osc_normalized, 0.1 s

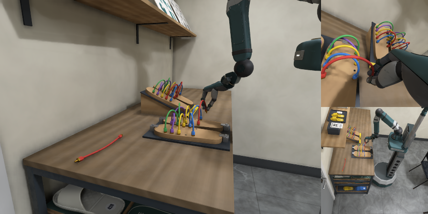R 464 -54 85, 17 11 -98, 92 -37 11, 2, tips 16 38 125, 24 53 125, 6 56 126. Base. Camera 219 822 307, 48 -84 -25, -87 -50 1

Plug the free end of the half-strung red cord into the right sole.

[0.066, 0.024, 0.002, 0.071, -0.046, -0.056, 1.00, 0.000, 0.000, 0.000, 0.000, 0.000, 0.000, 0.000, 0.000, 0.000, 0.000, 0.000, 0.000]
